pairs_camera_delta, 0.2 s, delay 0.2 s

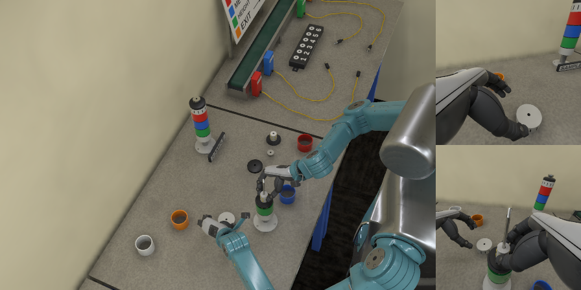R 151 158 1610, -32 81 49, -67 -56 49, 16, tips 16 31 125, 22 63 126, 4 61 125. L 10 255 1665, 28 1 96, 94 21 -27, 70, tips 15 -4 124, 21 -89 125, 4 -90 125. Base. Camera 1554, -10 -60 -79

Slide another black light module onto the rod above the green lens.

R: position x=+1 y=+5 z=+7 rotation rx=+0.0 ry=+0.0 rz=+0.1 grip=+5 thumb thumb_x=+0 thumb_y=-3 thumb_z=+0 index index_x=+0 index_y=+3 index_z=+0 middle middle_x=+0 middle_y=+2 middle_z=+0 | L: position x=+0 y=+0 z=+0 grip=+1 thumb thumb_x=+0 thumb_y=+1 thumb_z=+0 index index_x=+0 index_y=+0 index_z=+0 middle middle_x=+0 middle_y=+0 middle_z=+0 | base forward=+0 left=+0 turn_left=+0.0
